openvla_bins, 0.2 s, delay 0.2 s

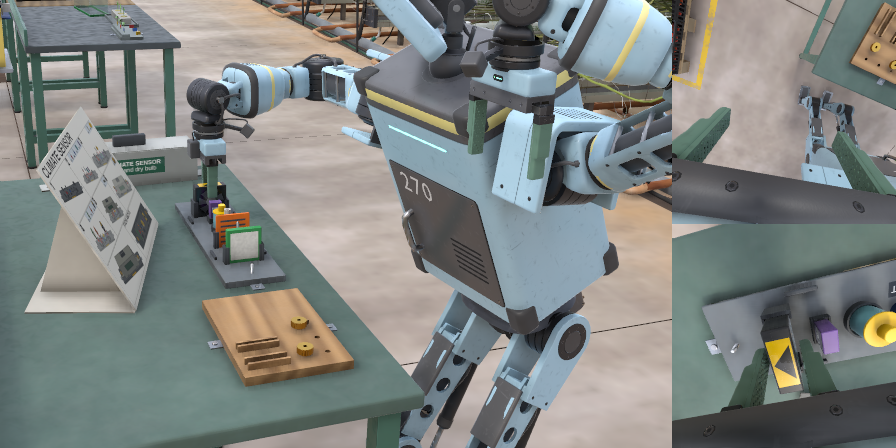R -278 -77 2042, -3 93 36, 36 35 -86, 34. L 221 -88 1215, -3 93 36, -51 -33 80, 110. Base. Camera 754, 4 -93 -36

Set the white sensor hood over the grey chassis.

118 104 131 134 107 113 79 128 128 128 128 128 128 255 128 128 128
